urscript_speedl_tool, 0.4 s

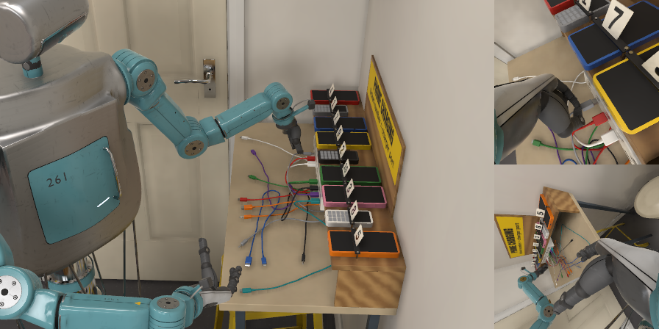R -53 871 932, 8 -21 98, 58 80 12, 96, tips 15 -12 123, 21 106 124, 4 106 125. L 171 994 1523, 33 85 -41, 0 -44 -90, 0, tips 16 -38 107, 19 -52 109, 6 -45 62. Base. Camera 1072, 0 56 83, 100 0 0

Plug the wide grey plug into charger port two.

speedl(in_tool([0.000, 0.000, 0.000, 0.00, 0.00, 0.00]), a=5) # right
rq_move(0) # right
set_thumb([0.000, 0.000, 0.000]) # right
set_index([0.000, 0.000, 0.000]) # right
set_middle([0.000, 0.000, 0.000]) # right
speedl(in_tool([-0.011, 0.005, -0.007, 0.00, 0.00, 0.00]), a=5) # left
rq_move(255) # left
set_thumb([-0.002, 0.025, 0.018]) # left
set_index([-0.004, -0.020, 0.020]) # left
set_middle([0.000, 0.000, 0.000]) # left
set_base([0.000, 0.000, 0.000])
